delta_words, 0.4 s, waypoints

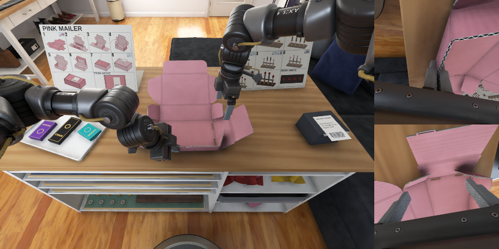R 134 454 473, -5 100 -6, 9 -6 -99, 110. L -39 528 333, 42 85 30, -2 -32 95, 3. Base. Head 0 50. Camera 578, 0 77 64, 100 0 0

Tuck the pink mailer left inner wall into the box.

R left 4 down 4 away 31 tipnear 2 cw 4 tipright 3 open 1 L right 1 down 7 tipnear 1 cw 1 close 3 B500500500
